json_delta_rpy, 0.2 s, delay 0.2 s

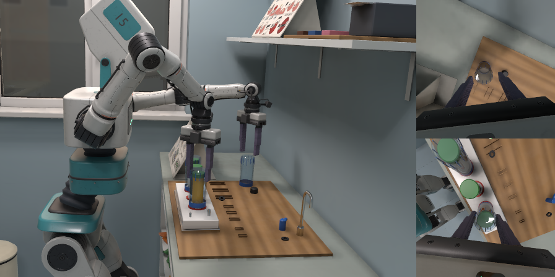R 386 -153 164, 0 1 -100, 84 -54 -1, 57. L 629 214 165, 0 0 -100, 55 -83 0, 73. Base. Camera 252 -1618 619, 11 97 -22, 99 -10 5

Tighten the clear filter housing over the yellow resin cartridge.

{"right": {"grip": 0.53}}
